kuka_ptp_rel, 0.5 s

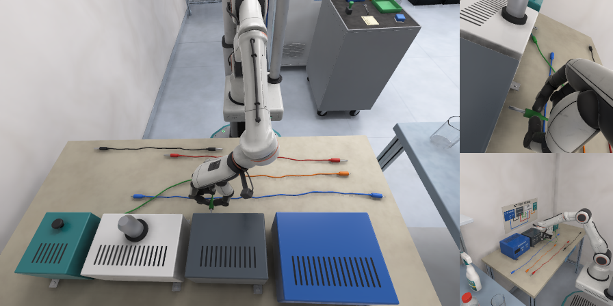R joints -3 26 94 -67 77 106, 678 -115 895, 20 -5 -98, -15 -99 2, 0, tips 25 50 154, 28 78 156, 9 64 89, -14 61 80, -31 59 73. Torso joints 427. Base. Camera 955 -2 1564, -58 -7 -81, -3 100 -6

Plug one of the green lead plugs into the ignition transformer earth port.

PTP_REL {A1 0.09, A2 3.42, A3 -5.29, A4 0.10, A5 2.07, A6 -2.71}
